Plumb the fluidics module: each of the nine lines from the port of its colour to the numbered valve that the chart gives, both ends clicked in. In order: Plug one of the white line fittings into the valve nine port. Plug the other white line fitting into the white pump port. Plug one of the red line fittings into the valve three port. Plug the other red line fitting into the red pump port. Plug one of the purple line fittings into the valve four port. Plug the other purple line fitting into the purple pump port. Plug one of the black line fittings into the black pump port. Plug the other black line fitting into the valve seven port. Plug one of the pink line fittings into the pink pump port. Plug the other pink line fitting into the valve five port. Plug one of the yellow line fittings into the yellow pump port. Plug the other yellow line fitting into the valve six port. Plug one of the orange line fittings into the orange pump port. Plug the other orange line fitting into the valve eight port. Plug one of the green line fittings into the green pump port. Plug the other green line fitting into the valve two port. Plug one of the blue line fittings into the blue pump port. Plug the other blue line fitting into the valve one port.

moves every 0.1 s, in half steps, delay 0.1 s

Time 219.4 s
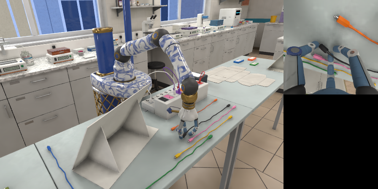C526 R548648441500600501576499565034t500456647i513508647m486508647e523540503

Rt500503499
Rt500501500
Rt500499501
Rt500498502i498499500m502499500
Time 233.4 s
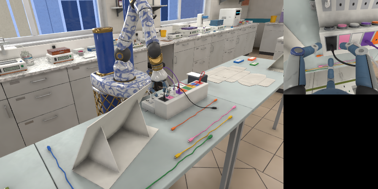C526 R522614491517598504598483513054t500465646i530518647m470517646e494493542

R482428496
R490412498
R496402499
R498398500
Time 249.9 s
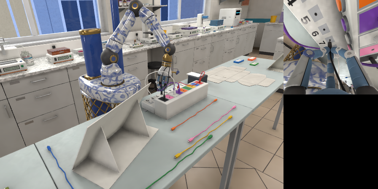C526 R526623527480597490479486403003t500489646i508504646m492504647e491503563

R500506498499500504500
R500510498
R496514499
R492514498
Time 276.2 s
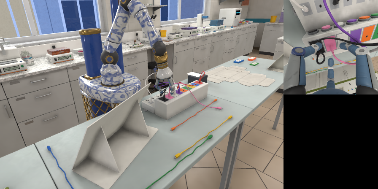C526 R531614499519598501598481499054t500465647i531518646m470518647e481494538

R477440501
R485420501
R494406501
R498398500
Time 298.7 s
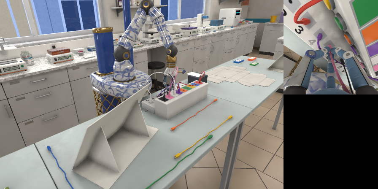C526 R542630541496600491458490410001t500490647i505505647m493505647e508502578

R500524498t500518490i480485484m521487485
R498520498t500517491i481486485m520487486
Rt500514493i485488489m516489489
Rt500509496i490491494m510492494
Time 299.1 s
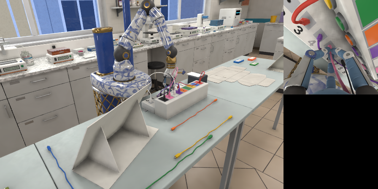C526 R542632542496600491458491410001t500491647i504506647m494505647e509502578

Rt500507497i493493496m507494496
hold
R500508498
R500494498
R498492498
Rt500509496i491492494m510494494
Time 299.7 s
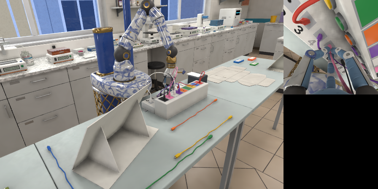C526 R542631541496600491458490410002t500490647i505505648m492505647e508502578

Rt500510495i490492493m511493493
Rt500511495i489491492
Rt500512494i488491491m512492492
Rt500505496i495495495m506496495
Rt500488499i512505499m489506499
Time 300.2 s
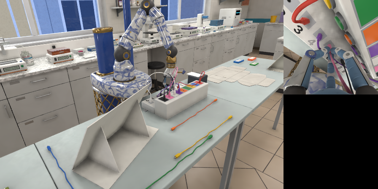C526 R542631541496600491458490410001t500490648i505505647m493505647e508502578

Rt500474500i526513500m476513500
Rt500473500i529515501m473515501
Rt500477499i520511500m481511500
Rt500485498
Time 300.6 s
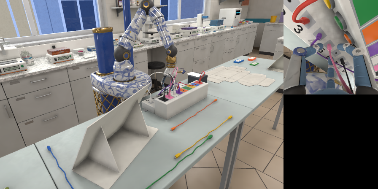C526 R541630541496600491458490410051t500465647i528517647m471517647e508502578

Rt500490499m497502500
hold
Ri503501500
Rt500499500
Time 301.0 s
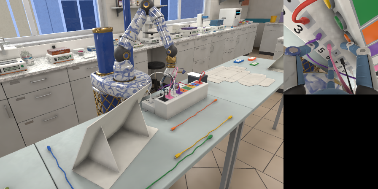C526 R541630541496599491458490410065t500455645i532519646m466520647e508502578

R503500505t500500501
R506498509t500501501i503501501
R509490518t500501501i503501501
R509482524t500501501
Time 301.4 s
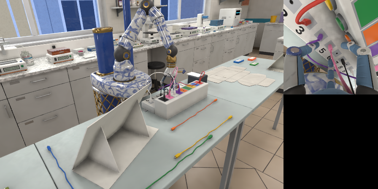C526 R542630542496599491458490410065t500458646i534520647m466520647e508502579

R511462527i499500500e467490522
R511440525
R509418518t500499500
R504398509
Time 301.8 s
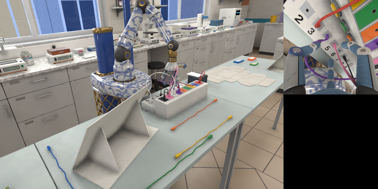C526 R545620548496600491458490410063t500460647i534520647m466520647e501499582

R504384501498502500500
R506374493498506500500t500501500e419464459
R516374481496510497500e437472457
R527380469496512497500e461482463
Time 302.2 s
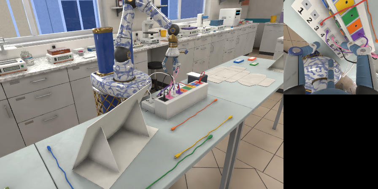C526 R546596547497600490456490411063t500460647i534520647m466520647e484491576

R545398450495512497500
R561418433495512497500
R576452418495514495500
R587484405493514494500
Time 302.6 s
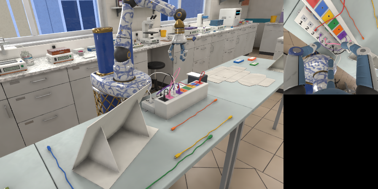C526 R557576536500599488448489416063t500461647i534520647m466520647e483490573

R590516400493512493500
R592538398495512493500
R588552400496512491500
R586562401496514491500
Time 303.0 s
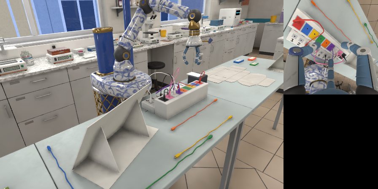C526 R575580516502599484439488421063t500461647i534520647m466520647e507500574

R583568405494514491500
R582574407494512491500
R582580411496512491500e582588439
R577586412496512489500e573594433
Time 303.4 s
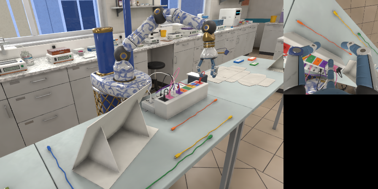C526 R592594496504598480432489428063t500461647i534520647m466520647e527515563

R572594417496512489500
R567598422496512489500
R559608432496510491500
R548616444497508493500
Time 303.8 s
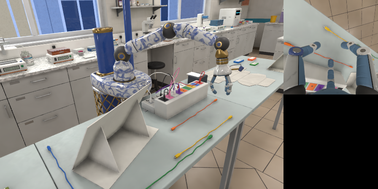C526 R607614479508597478425491434063t500461647i534520647m466520647e541536548

R533612458
R522600470499502496500
R513574484
R506550493
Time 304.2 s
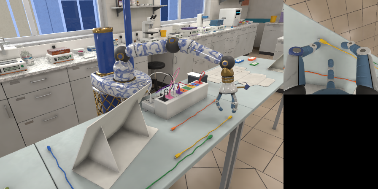C526 R614636472509597477423491437063t500461647i534520647m466520647e545556536

R501526496
hold
hold
hold
Rt500496500i490494501m510494501
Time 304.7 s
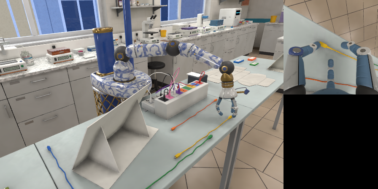C526 R614641471510597476423492437063t500461647i534520647m466520647e545560534

Ri493495502m507496502
Ri492495502m508495502
Ri491494500m509495500
Ri489494499m511494499
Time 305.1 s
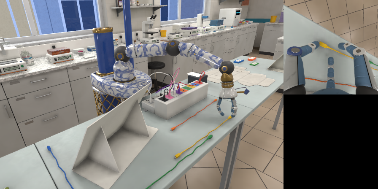C526 R614641471510597476423492437054t500457647i527516649m473516649e546560534

Ri489494498m511493498
Rm508495498
hold
Ri498499499
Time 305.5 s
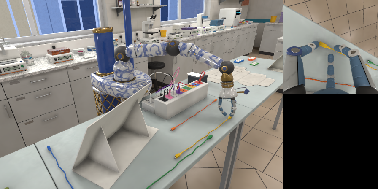C526 R614641471510597476423492437036t500457647i515509647m485509647e546560534

hold
hold
R500510500500502498500
R500520500
R500522500
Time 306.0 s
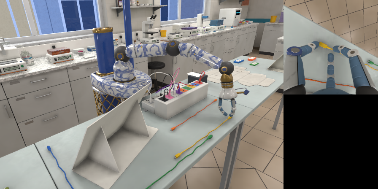C526 R614642471510597476422493437034t500457647i514508646m487508646e546560535

R500518500
R500514500
R500512500
R500510500
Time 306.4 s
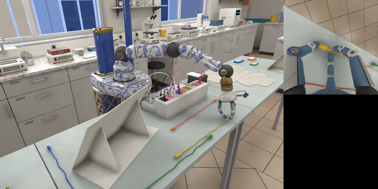C526 R614646471510597476422493437034t500457647i514508646m487508646e546563534

R498510500
R498508500t500501500
Rt500503500
Rt500504500
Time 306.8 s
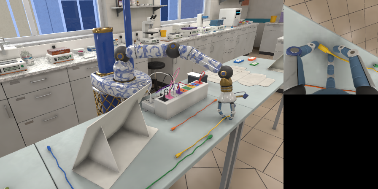C526 R614647471510597476422493437034t500456647i514508646m487508646e546563534

Rt500504500
Rt500503500
Rt500501500
Rt500498500
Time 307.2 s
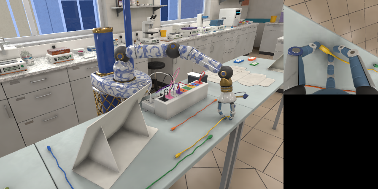C526 R614647471510597476422493437032t500460647i514508646m487508646e546563534

Rt500496500
Rt500494500i493496500m507496500
Rt500494500
Rt500498500
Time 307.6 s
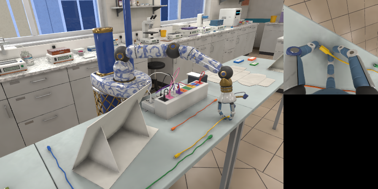C526 R614648471510597476422493437031t500455647i511506647m489506647e546564534

Rt500502500
hold
Rt500504500i497498499m503499499
Rt500506500i496498499m504499498
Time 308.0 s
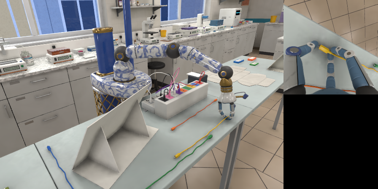C526 R614648471510597476422493437026t500455647i508504647m492504647e546564534

Rt500503500i496498498m504499498
Rt500501500i499500499m503499499
Rt500499500i501501500m499500500
Rt500498500i502501501
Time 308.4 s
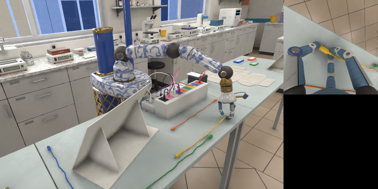C526 R614647471510597476422493437020t500458647i505503646m495504646e546564534

Rm498500501
hold
R498498500505498495500
R497496495519492479500
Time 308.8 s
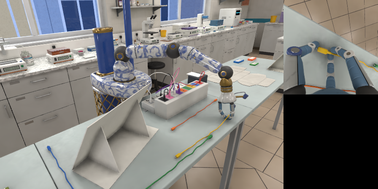C526 R614648471511597477422493437024t500457647i507504647m492504647e546564534

R491494492532488464500e479436461
R488492489540484453500
R490490490543484450500
R492488490543482448500
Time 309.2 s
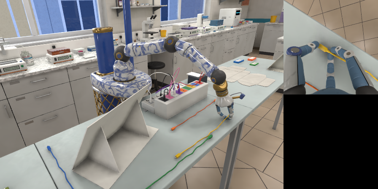C526 R613647471537593501431528433024t500457647i507504647m492504647e542553526

R492486490541484451500
R494484491533488460500
R497486493524490470500
R498494498513494484500
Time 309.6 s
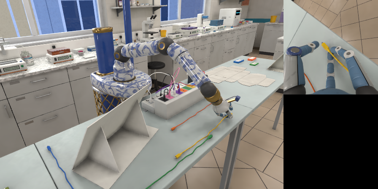C526 R613644470562574527452562439024t500457647i507504647m492504647e531552507

R498498498
hold
hold
hold
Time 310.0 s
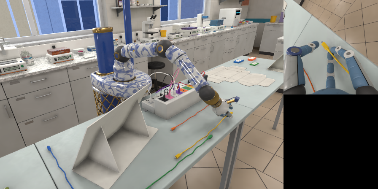C526 R613643470564570531456567440024t500457647i507504647m492504647e528554503

Rt500504500
Rt500506502
Rt500504503
Rt500504503
Rt500506502
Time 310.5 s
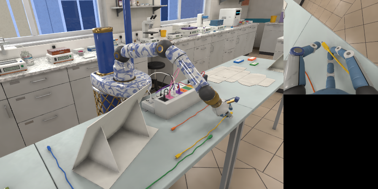C526 R613643470564570531456567440021t500461648i507504647m492504647e528554503

Rt500509500
Rt500510500
Rt500511499
Rt500511499
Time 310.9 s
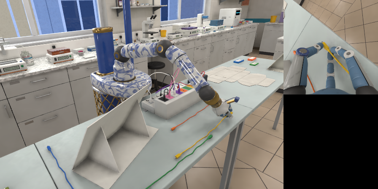C526 R613643470564570531456567440015t500470650i507504647m492504647e528554503

Rt500511498
Rt500511497m501500499
Rt500512496
Rt500506498i499500499m502500498
